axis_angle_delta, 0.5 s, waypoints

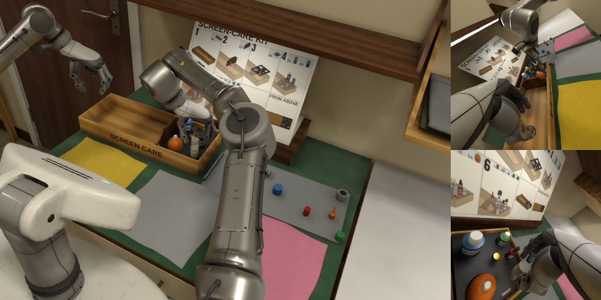R 654 79 104, -7 -2 -100, 56 -83 -2, 36, tips 14 25 134, 26 77 136, 7 77 135, -11 44 71. L 621 411 190, -1 0 -100, -50 86 0, 35, tips 14 -25 134, 25 -76 135, 7 -76 135, -11 -43 71. Base. Camera -114 -281 800, 72 24 -65, 39 -92 9

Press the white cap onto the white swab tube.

right position: 0.0 0.0 -0.2; rotation: 0.46 -0.40 0.80 0.2; gripper: 2.7; thumb: 0.1 0.4 0.1; index: 0.0 -0.6 0.0; middle: 0.0 -0.5 0.0; ring: 0.0 0.0 0.0
left position: 0.0 0.0 0.0; rotation: -0.43 0.30 -0.85 0.6; gripper: 3.5; thumb: 0.0 0.0 0.0; index: 0.0 0.0 0.0; middle: 0.0 0.0 0.0; ring: 0.0 0.0 0.0
base: 0.0 0.0 0.0
